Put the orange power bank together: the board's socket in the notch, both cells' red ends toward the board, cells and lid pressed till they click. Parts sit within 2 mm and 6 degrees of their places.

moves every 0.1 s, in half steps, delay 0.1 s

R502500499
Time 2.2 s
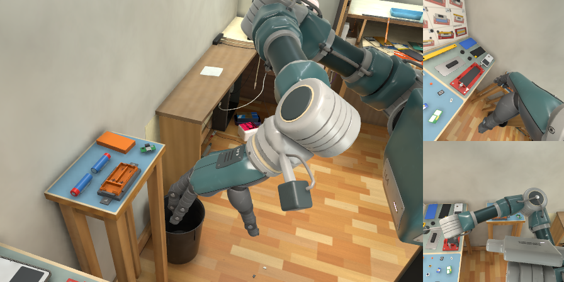C537 R505598331500600500402500519096t515488623i521606624m504606625r487607622l472604602e531547409

hold
R505502497496500497500
R512506494492502493500
R517512489486504487500e498508510
R524516485481504481500e498508514
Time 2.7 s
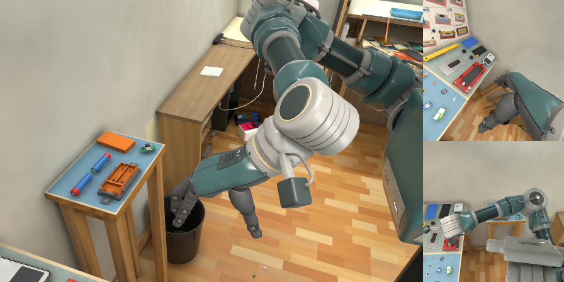C537 R507599330503600496402504520096t515488623i521606624m504606625r487607622l472604602e531548410

R533518481476506476500e496514518
R541518479471508470500e495520521
R547516473467510463500e496522527
R554510470463514459500e495528530
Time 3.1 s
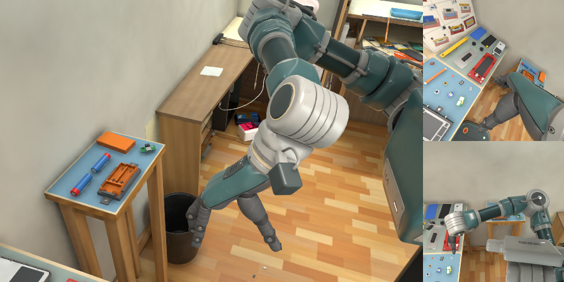C537 R514603325522595477406527522096t515488623i521606624m504606625r487607622l472604602e530551413

R559502467459518451500e496530531
R563492465455524444500e497534538
R565478464453528439500e498538539
R563464465452532433500e500542543
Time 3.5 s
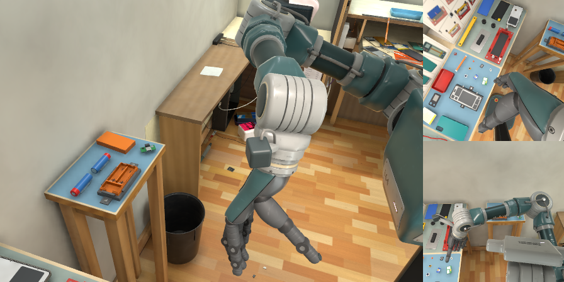C537 R528602317547570446427565521096t515488623i521606624m504606625r487607622l472604602e530557420

R555448467451536424500e502544544
R545432470452540417500e504548547
R529418478456544410500e506552546
R510410488456546403500e510556549
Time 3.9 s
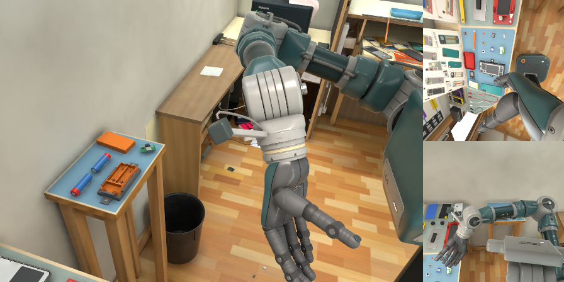C537 R539588310552516416479598505096t515488623i521606624m504606625r487607622l472604602e530565428

R487406498457546396500e513558552
R464408509461546390500e517556550
R444416522465546385500e519558546
R424430535467546380500e523560549
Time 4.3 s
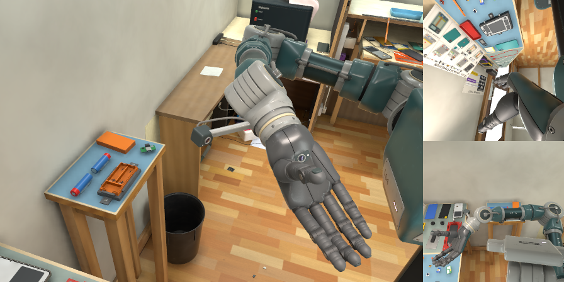C537 R533566310510464407549583473096t515488623i521606624m504606625r487607622l472604602e533575439

R406450549468544377500e528560551
R389466560468544377500e529554543
R374472570468546382500e529536539
R366478581469550388500
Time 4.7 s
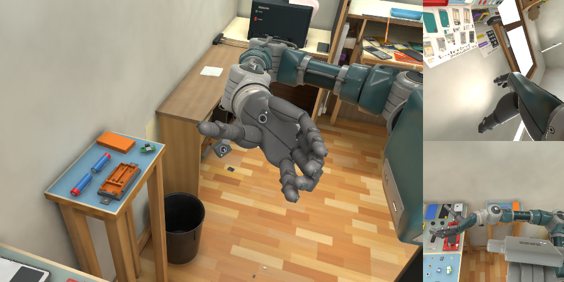C537 R509556322445466424578510439096t515488623i521606624m504606625r487607622l472604602e538586448

R367496591469550392500
R382516597470550394500e525510530
R401534601470548394500e524510528
R424550600472544398500e526502529
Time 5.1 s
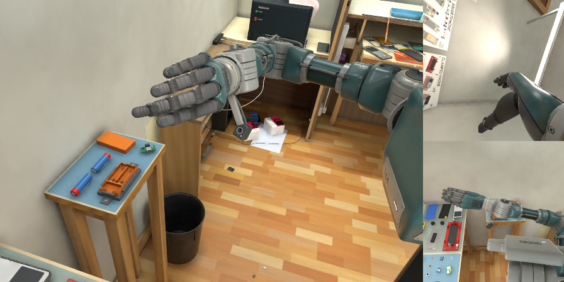C537 R481559342412513454533446422096t515488623i521606624m504606625r487607622l472604602e543587455

R447560597472542402500e525502526
R473568591475540405500e525502526
R495572586481536411500e527498526
R510560585490534424500e526492525
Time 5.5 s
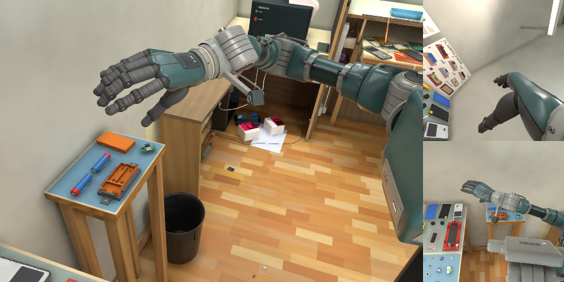C537 R471574364430565471464433435096t515488623i521606624m504606625r487607622l472604602e548588461

R521554588501530436500e530492527
R528544589509524448500e533490528
R535530585514518457500e532490526
R542526577516514460500e526490520
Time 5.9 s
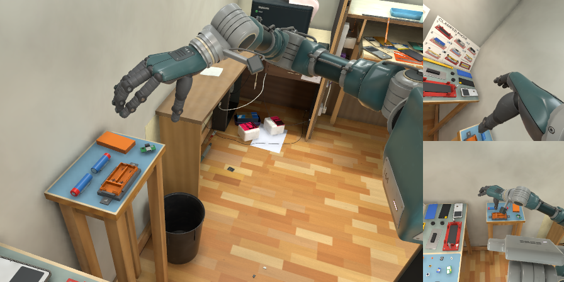C537 R477586383460590483427458446096t515488623i521606624m504606625r487607622l472604602e555586467

R545520569516512465500e526492520
R547514559513508468500e525492518
R546512550510506472500
R542506541509504475500
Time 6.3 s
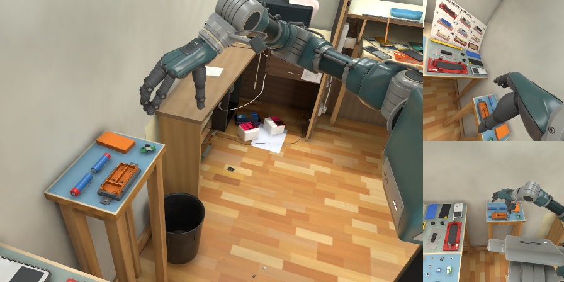C537 R487591399483598494416482449096t515488623i521606624m504606625r487607622l472604602e560585471

R537504533507502478500
R531504525507500483500
R524502519505500488500
R516500510503500492500
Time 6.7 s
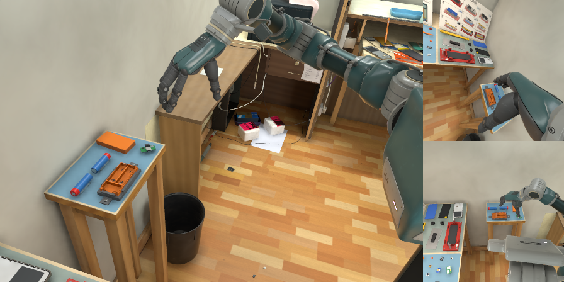C537 R495592406497600499414497450096t515488623i521606624m504606625r487607622l472604602e564583474

R509498504
hold
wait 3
R503500496
R503500494
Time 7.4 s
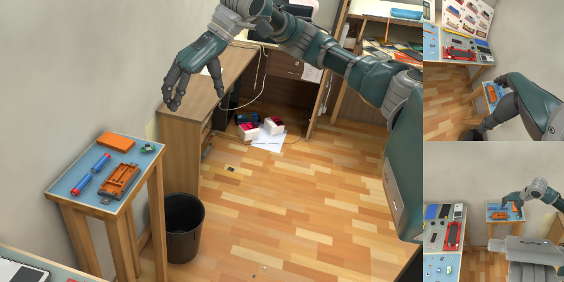C537 R496592407500600500413500450096t515488623i521606624m504606625r487607622l472604602e565582474

hold
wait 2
Rm500499500
Ri498500500m500488501r500493501l500499501
Ri496500500m500457488r500467498l502482507
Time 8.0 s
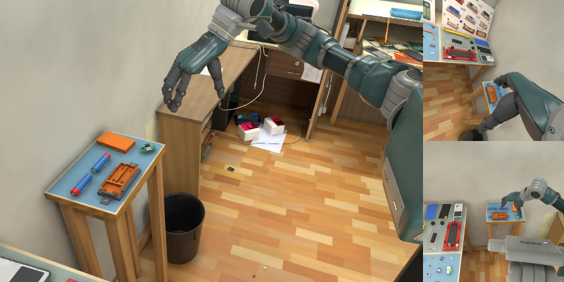C537 R497592407500600500413500450096t515488623i521606624m504605625r487607622l472604602e565582474

Ri495500500m501443464r502439474l505451500
Rm502458455r502447453l507438474
Ri498500500m502482467r504472453l505459454
Rr502494474l503485462
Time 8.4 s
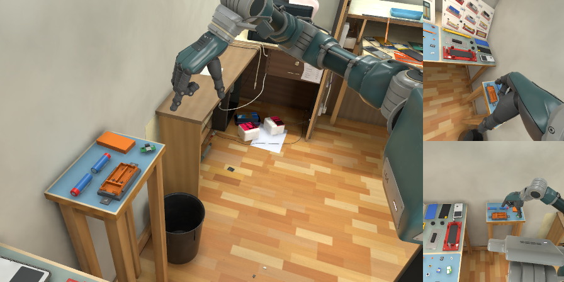C537 R497592407500600500413500450073t515488623i516604624m505546585r490542585l478543590e565582474

Rm500498493r500499492
Rr500500495l501501493
Rm500500497l500501496 B502499499
Rr500500498 B508497497
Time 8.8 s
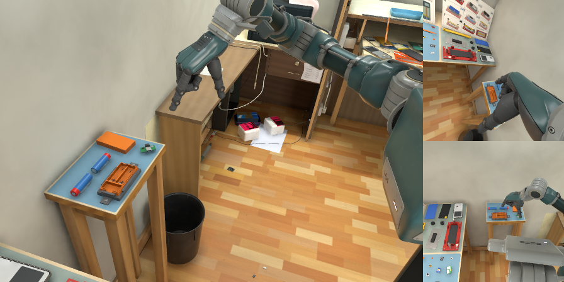C537 R497592407500600500413500450072t515488623i515606624m506543575r490540568l479539561e565582474

Rr500500499 B518494494
B529491491
B538488488
R497500499 B544485485
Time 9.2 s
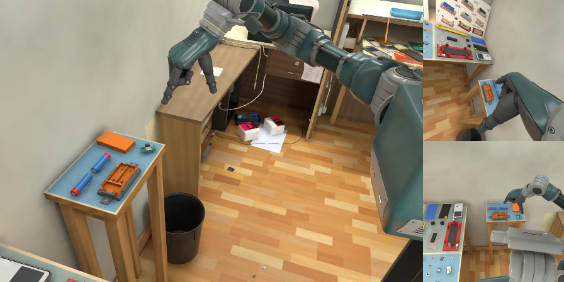C537 R490592414500600500412500452072t515488623i515606624m506544574r490540566l478539559e561582478

B548483483
B549483483
B549483483
B546484484
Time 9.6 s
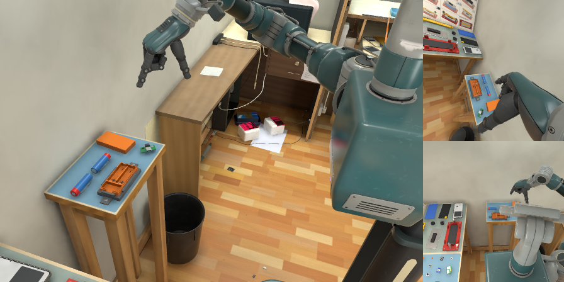C537 R474592431500600499410500456072t515488623i515606624m506544574r490540566l478539559e548582491

B542485486
B535488488
B526491491
B516495494
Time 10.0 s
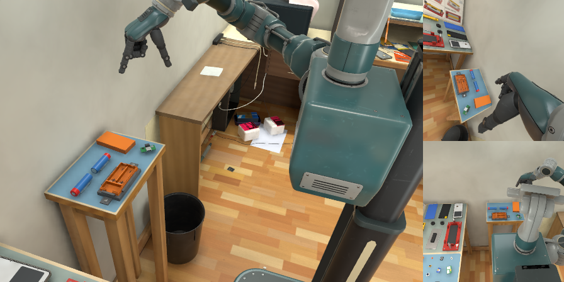C537 R461592446500600499408500460072t515488623i515606624m506544574r490540566l478539559e538582504

B507498498
hold
hold
hold
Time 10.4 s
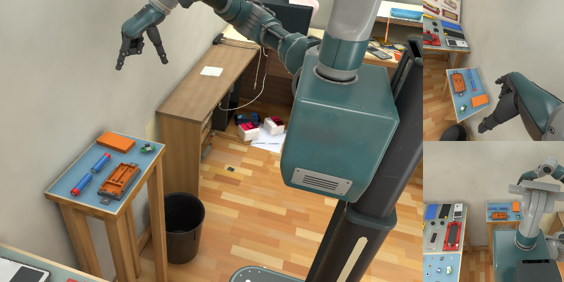C537 R460592448500600500408500460072t515488623i515606624m506544574r490540566l478539559e535582507

hold
hold
hold
hold
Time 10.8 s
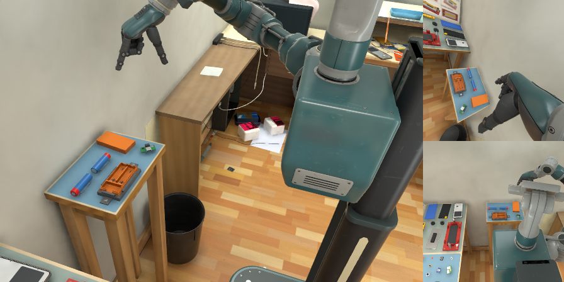C537 R459592448500600500408500460072t515488623i515606624m506544574r490540566l478539559e535582507

hold
R501506497e501510502
R501518497e503520501
R501532497e504532502
R502542499e504540502
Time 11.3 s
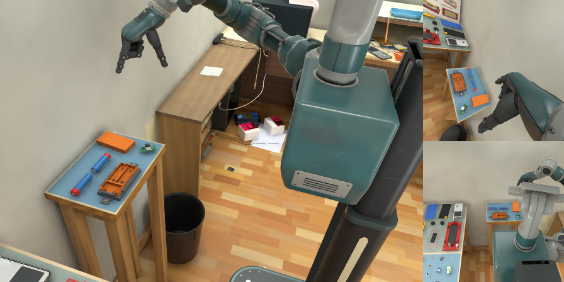C537 R459595448500600500408500460072t515488623i515606624m506544574r490540566l478539559e535584507

R503550498e504548502
R502546496e504548502
R502544496e500546500
R501542497e500546500
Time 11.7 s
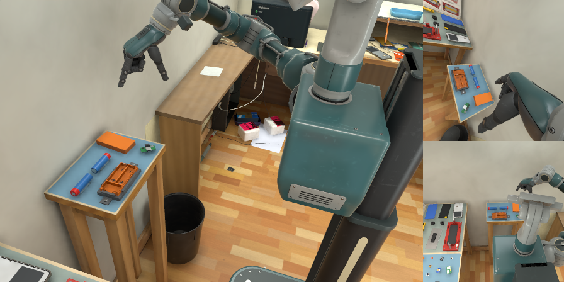C537 R459605448500600500408500460072t515488623i515606624m506544574r490540566l478539559e536593507

R501546497e501548502
R501548497e504548502
R501544497e500546500
R502542499e500548500
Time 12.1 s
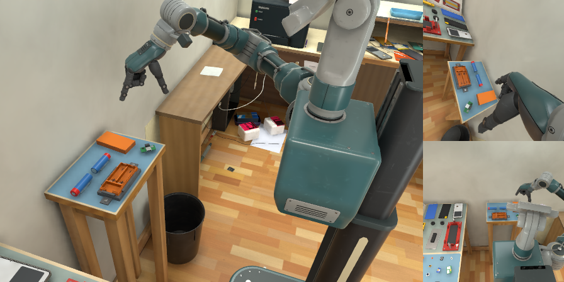C537 R459615448500600500408500460072t515488623i515606624m506544574r490540566l478539559e536603507

R502544496e501548502
R502548496e503548501
R501540497e501542502
R502534499e500540500
